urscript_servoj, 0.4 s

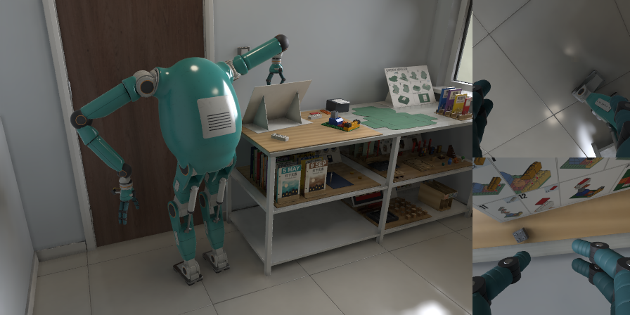R joints 80 132 -90 87 118 -77 -106, 216 -694 991, -2 0 -100, 26 97 0, 45, tips 0 -32 146, 12 31 147, -12 31 146. L joints 25 71 -111 106 -21 -38 -107, -8 395 521, 0 -1 -100, 67 -75 1, 126, tips 0 75 145, 12 -74 147, -12 -74 147. Torso joints 448. Base. Camera -1643 853 1480, 77 -51 -38, -56 -83 0
servoj([1.3937, 2.3074, -1.5634, 1.5174, 2.0526, -1.3369, -1.8445]) # right
rq_move(164) # right
set_thumb([0.000, -0.032, 0.146]) # right
set_index([0.012, 0.031, 0.147]) # right
set_middle([-0.012, 0.031, 0.146]) # right
servoj([0.4378, 1.2324, -1.9438, 1.8577, -0.3707, -0.6672, -1.8641]) # left
rq_move(0) # left
set_thumb([0.000, 0.075, 0.145]) # left
set_index([0.012, -0.074, 0.147]) # left
set_middle([-0.012, -0.074, 0.147]) # left
set_torso([0.448])
set_base([0.000, 0.000, 0.0000])

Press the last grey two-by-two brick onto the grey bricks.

servoj([1.4089, 2.0879, -1.8510, 1.2044, 2.2044, -1.1591, -2.3370]) # right
set_thumb([0.000, -0.031, 0.146]) # right
